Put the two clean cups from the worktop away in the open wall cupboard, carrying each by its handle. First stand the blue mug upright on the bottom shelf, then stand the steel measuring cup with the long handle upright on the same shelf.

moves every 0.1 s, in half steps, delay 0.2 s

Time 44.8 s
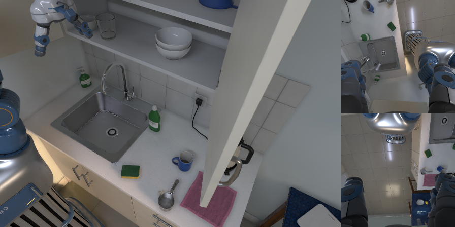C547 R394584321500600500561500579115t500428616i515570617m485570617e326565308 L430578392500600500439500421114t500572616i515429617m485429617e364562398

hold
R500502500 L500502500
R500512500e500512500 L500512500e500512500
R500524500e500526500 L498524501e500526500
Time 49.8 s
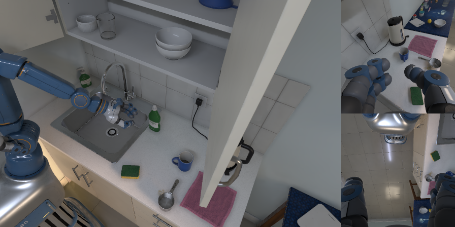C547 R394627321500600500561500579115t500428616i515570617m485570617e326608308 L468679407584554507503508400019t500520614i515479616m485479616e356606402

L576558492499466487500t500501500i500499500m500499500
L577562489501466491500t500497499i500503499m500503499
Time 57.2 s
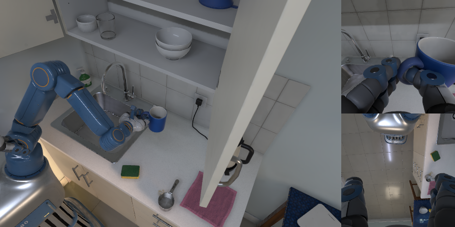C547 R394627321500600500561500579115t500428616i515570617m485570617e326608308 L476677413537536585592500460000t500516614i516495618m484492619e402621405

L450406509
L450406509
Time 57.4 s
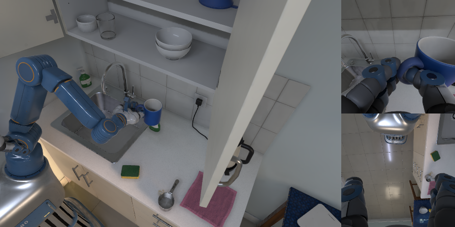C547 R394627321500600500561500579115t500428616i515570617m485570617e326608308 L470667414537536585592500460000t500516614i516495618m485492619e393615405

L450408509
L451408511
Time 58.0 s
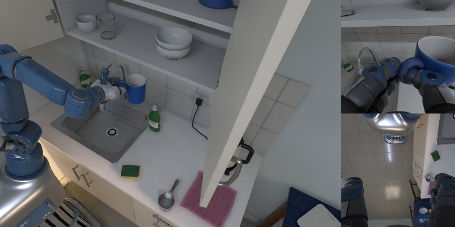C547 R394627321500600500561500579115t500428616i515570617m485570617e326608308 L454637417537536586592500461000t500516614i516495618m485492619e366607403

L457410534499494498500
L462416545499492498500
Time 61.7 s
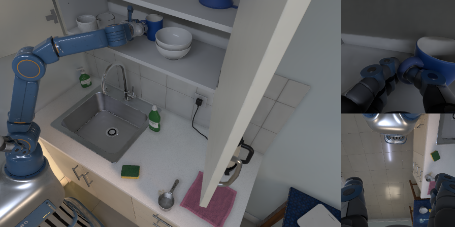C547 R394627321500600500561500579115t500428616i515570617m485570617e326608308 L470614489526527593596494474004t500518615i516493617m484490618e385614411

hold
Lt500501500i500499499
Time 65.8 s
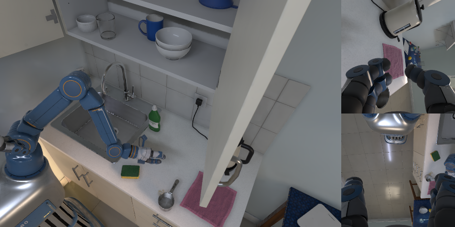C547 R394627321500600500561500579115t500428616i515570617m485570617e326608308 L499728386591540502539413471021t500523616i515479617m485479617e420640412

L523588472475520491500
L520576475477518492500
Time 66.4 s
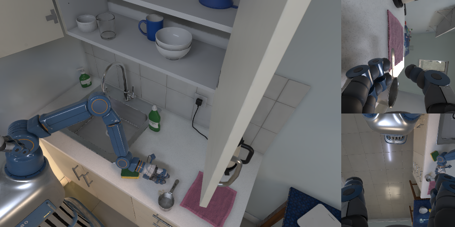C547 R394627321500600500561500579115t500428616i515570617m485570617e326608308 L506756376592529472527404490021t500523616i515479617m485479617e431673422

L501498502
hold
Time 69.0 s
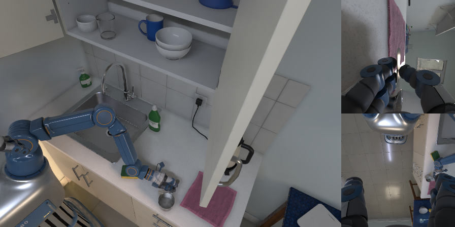C547 R394627321500600500561500579115t500428616i515570617m485570617e326608308 L517762369592528471526404492000t500512616i515490620m485490620e435684416

Lt500491493i500508495m500510495
Lt500488490i500511493m500514492
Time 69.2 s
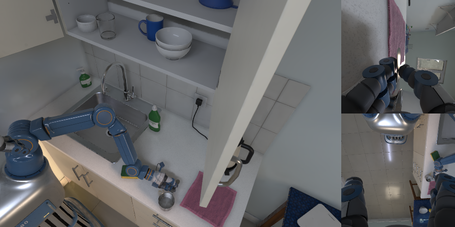C547 R394627321500600500561500579115t500428616i515570617m485570617e326608308 L517762369592528471526404492000t500512617i515490620m485489621e435684416

Lt500489492m500512493
L498492501i500511495m500512494
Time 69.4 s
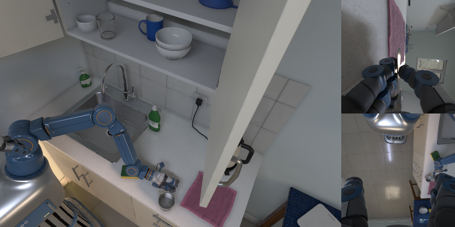C547 R394627321500600500561500579115t500428616i515570617m485570617e326608308 L517762369592528471526404492000t500511615i515492619m485491620e435684416

L497478503t500489493
L493458509500496500500
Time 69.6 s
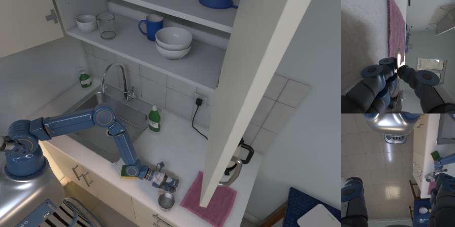C547 R394627321500600500561500579115t500428616i515570617m485570617e326608308 L517762369592528471526404492000t500511615i515492619m485491620e435684416

L486440514500494500500
L478426521500490500500
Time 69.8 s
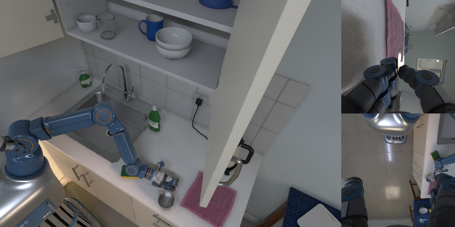C547 R394627321500600500561500579115t500428616i515570617m485570617e326608308 L517758370592528472526404492000t500511615i516493619m485491620e434680417

L470416529500488500500
L464412535500486500500e469408508
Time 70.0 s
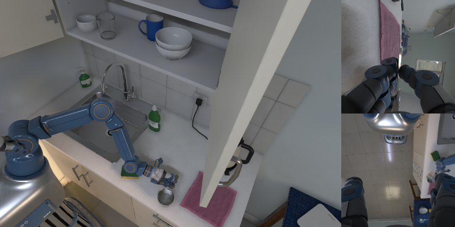C547 R394627321500600500561500579115t500428616i515570617m485570617e326608308 L514750373593528475527404493000t500511615i516493619m485491620e432672418

L461410539500482500500t500488492i499508496m499513493e463406504
L460410539500480500500e457410500
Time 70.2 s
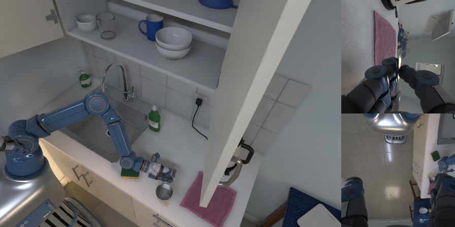C547 R394627321500600500561500579115t500428616i515570617m485570617e326608308 L511741376594528480527404494000t500511615i516493619m485491620e429662419

L458412542500480500500e452412497
L459414544500480500500e447414495
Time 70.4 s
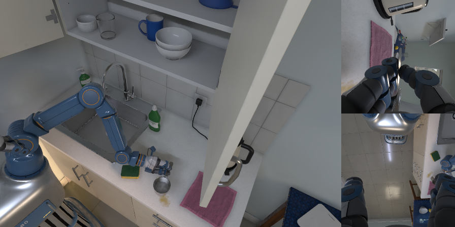C547 R394627321500600500561500579115t500428616i515570617m485570617e326608308 L507733379595528485527404495000t500511615i516493619m485491620e427657420

L459412544499480498500e441416491
L458412542497480499500
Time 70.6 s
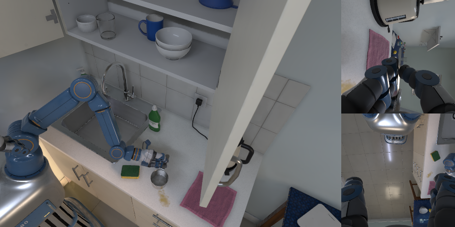C547 R394627321500600500561500579115t500428616i515570617m485570617e326608308 L502721385596528494528404498000t500511615i515493619m485492620e419642419

L458412542498478501500
L459412544500478500500
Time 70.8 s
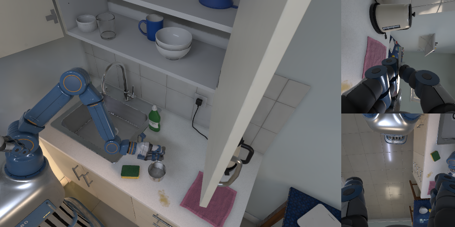C547 R394627321500600500561500579115t500428616i515570617m485570617e326608308 L498714389596527499527404500000t500511615i515493619m485492620e415638419

L459412544500476500500
L458414542500474500500
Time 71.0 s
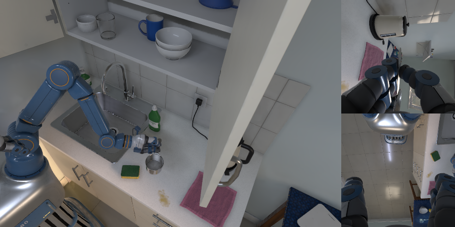C547 R394627321500600500561500579115t500428616i515570617m485570617e326608308 L494705393596528507528404502000t500511615i515493619m485492620e407629416

L458414542500474500500
L458412542500472500500
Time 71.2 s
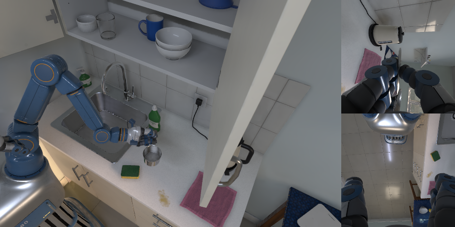C547 R394627321500600500561500579115t500428616i515570617m485570617e326608308 L489696398595528516527404505000t500511615i515493619m485492620e398621413

L458412540500472500500
L456412541500472500500
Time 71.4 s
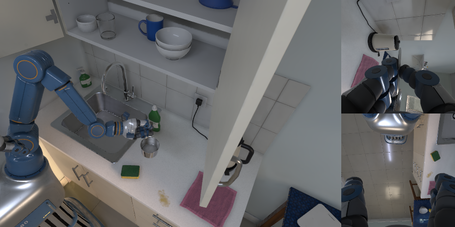C547 R394627321500600500561500579115t500428616i515570617m485570617e326608308 L485686403593528525527404507000t500511615i515493619m485492620e389615410

L456414541500472500500
L456414541500472500500
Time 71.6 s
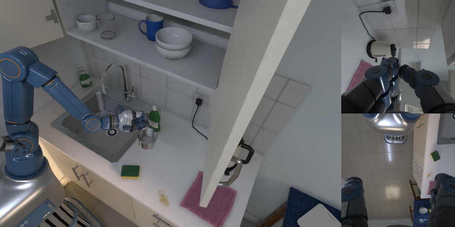C547 R394627321500600500561500579115t500428616i515570617m485570617e326608308 L479675408589528537525404510000t500511615i515493619m485492620e374609404

L456414541500470500500e426486460
L455416543500470500500e434490457
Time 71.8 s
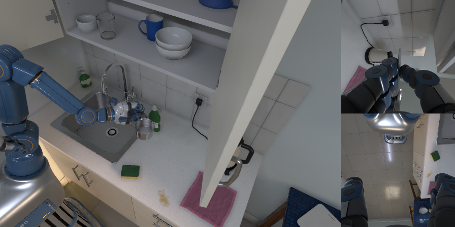C547 R394627321500600500561500579115t500428616i515570617m485570617e326608308 L475668411586527544525404512000t500511615i515493619m485492620e370607402

L455416543500470500500
L455416543498470501500
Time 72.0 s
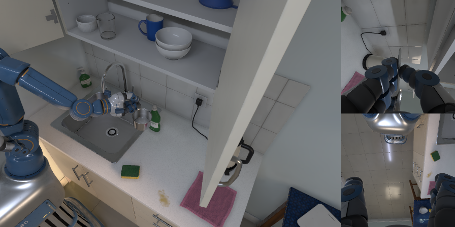C547 R394627321500600500561500579115t500428616i515570617m485570617e326608308 L469656417579527555523404515000t500511615i515493619m485492620e358605395

L454418546498470501500
L454418546500470500500
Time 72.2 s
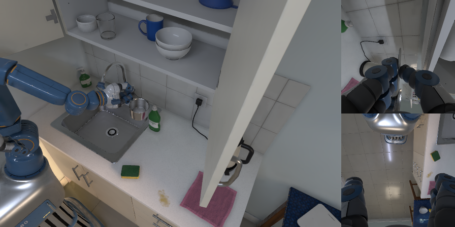C547 R394627321500600500561500579115t500428616i515570617m485570617e326608308 L465649420574527562521404517000t500511615i515493619m485492620e355605393

L455418545500470500500
L456418547500470500500
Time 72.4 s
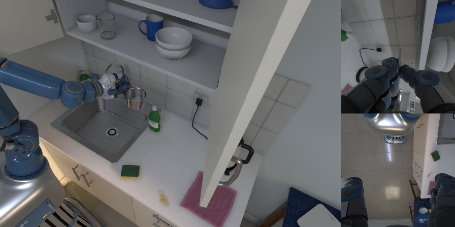C547 R394627321500600500561500579115t500428616i515570617m485570617e326608308 L459638427565528571519404520000t500511615i515493619m485492620e348605390

L457418549500468500500
L457420549500468500500
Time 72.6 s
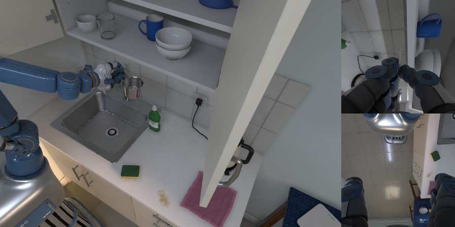C547 R394627321500600500561500579115t500428616i515570617m485570617e326608308 L454629432556528578517404523000t500511615i515493619m485492620e346606389

L459422548502470499500
L464430544502474499500
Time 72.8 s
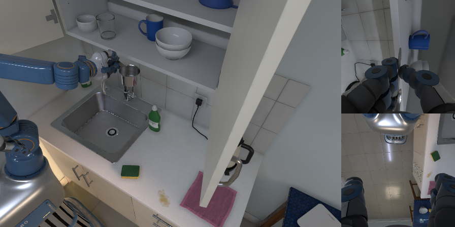C547 R394627321500600500561500579115t500428616i515570617m485570617e326608308 L451622436549528582515404524000t500511615i515493619m485492620e346606389

L470442538500478500500
L477456528499482498500
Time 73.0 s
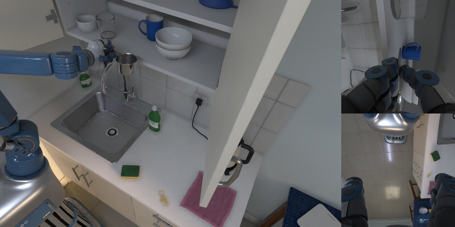C547 R394627321500600500561500579115t500428616i515570617m485570617e326608308 L446614441540528587512404525000t500511615i515493619m485492620e347605389

L485470521501486497500e515500494
L492482512502492499500e510500492
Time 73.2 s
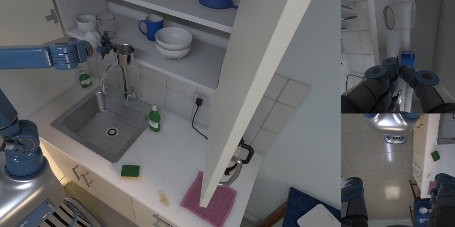C547 R394627321500600500561500579115t500428616i515570617m485570617e326608308 L443608444533528590510404526000t500511615i515493619m485492620e349605389

hold
hold
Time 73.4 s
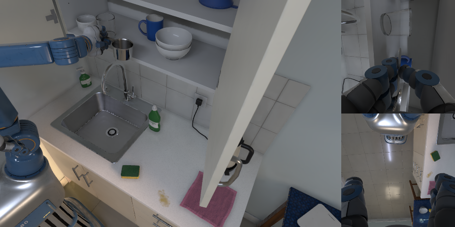C547 R394627321500600500561500579115t500428616i515570617m485570617e326608308 L442605447529528592508404526000t500511615i515493619m485492620e351605388

Lt500488491i500507496
hold
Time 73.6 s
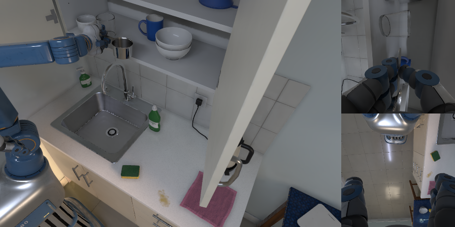C547 R394627321500600500561500579115t500428616i515570617m485570617e326608308 L442605446529527592508404526000t500511615i515493619m485492620e351605388

hold
L507500512
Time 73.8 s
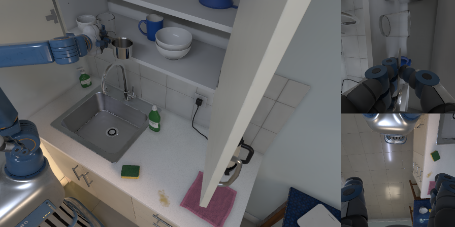C547 R394627321500600500561500579115t500428616i515570617m485570617e326608308 L442605447529527592508404526000t500511615i515493619m485492620e351605388

L515502526499502498500
L523504543499504498500
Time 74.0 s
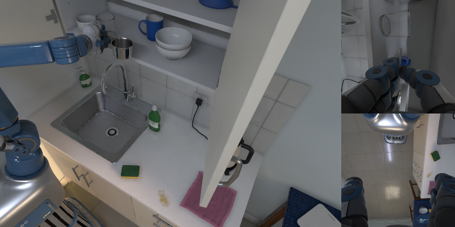C547 R394627321500600500561500579115t500428616i515570617m485570617e326608308 L442605447529527592508404526000t500512615i516494619m485492620e351605388

L530504555501504497500
L537506567501506497500
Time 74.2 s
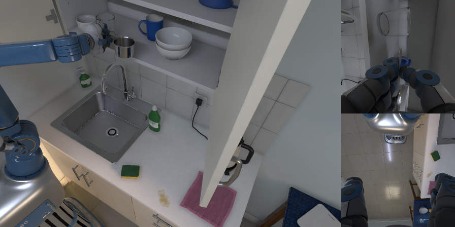C547 R394627321500600500561500579115t500428616i515570617m485570617e326608308 L445606452530527591508404526000t500512615i516494619m485492620e353605391

L542508574501508497500i500505497
L544508573501506497500
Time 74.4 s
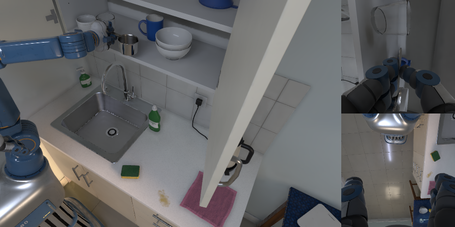C547 R394627321500600500561500579115t500428616i515570617m485570617e326608308 L449606459532527591508404526000t500512615i516494619m485492620e357605394

L540508570501506497500
L531514557501506497500
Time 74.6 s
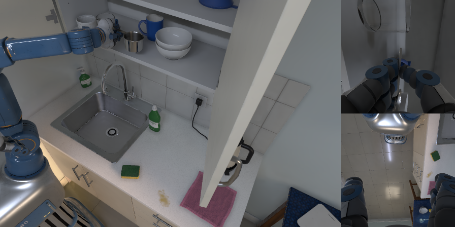C547 R394627321500600500561500579115t500428616i515570617m485570617e326608308 L452607465534527590508404525000t500512615i516494619m485492620e359606395

L522520541501504497500
L514524525501502497500
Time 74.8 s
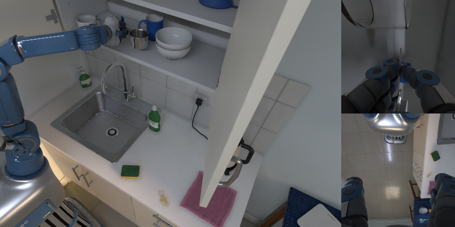C547 R394627321500600500561500579115t500428616i515570617m485570617e326608308 L457608473536526589508404525000t500512615i516494619m485492620e364606399

L507526512
L501524504
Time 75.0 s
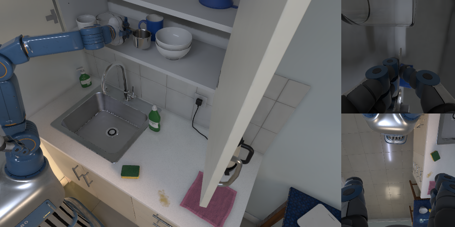C547 R394627321500600500561500579115t500428616i515570617m485570617e326608308 L459611476537525589507403525000t500512615i516494619m485492620e366607401

L498516501
L498506501
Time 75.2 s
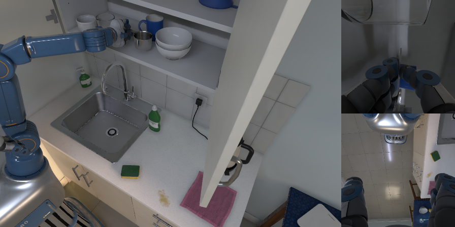C547 R394627321500600500561500579115t500428616i515570617m485570617e326608308 L460614477538525589507403524000t500512615i516494619m485492620e367607401

hold
hold
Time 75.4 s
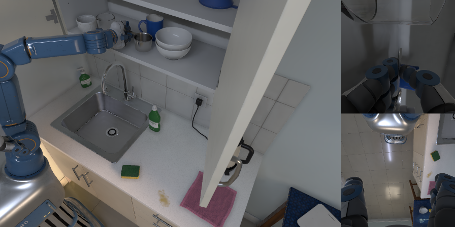C547 R394627321500600500561500579115t500428616i515570617m485570617e326608308 L459615477538525589507403524000t500512615i516494619m485492620e367607401

hold
Lt500490493i499503498m500509495
Lt500496498i500501500m500503499
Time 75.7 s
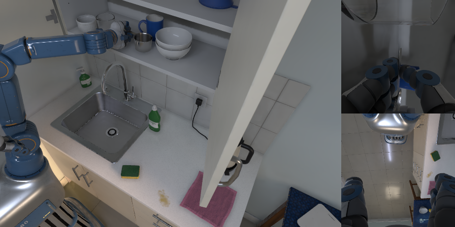C547 R394627321500600500561500579115t500428616i515570617m485570617e326608308 L460615477538525589507403524000t500512615i516494619m485492620e367607401

Lt500501500i500499500m500499500
Lt500501500i500498501m500498498
